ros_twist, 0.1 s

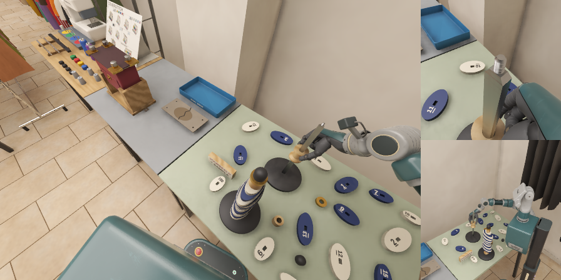R 510 -115 182, -30 41 -86, 94 29 -18, 19, tips 15 23 124, 15 68 125, 7 45 63, -10 43 56, -22 42 51. Base. Head 25 55. Camera 118 27 664, 52 25 -82, 43 -90 0

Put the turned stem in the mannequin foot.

twist: {linear: {x: -0.001, y: 0.002, z: -0.209}, angular: {x: 0.00, y: 0.00, z: 0.00}}
gripper: {position: 0.004}
thumb: {thumb_x: 0.000, thumb_y: 0.000, thumb_z: 0.000}
index: {index_x: 0.000, index_y: 0.000, index_z: 0.000}
middle: {middle_x: 0.000, middle_y: 0.000, middle_z: 0.000}
ring: {ring_x: 0.000, ring_y: 0.000, ring_z: 0.000}
little: {little_x: 0.000, little_y: 0.000, little_z: 0.000}
cmd_vel: {linear: {x: 0.000, y: 0.000}, angular: {z: 0.00}}
head: {pan: 0.00, tilt: 0.00}
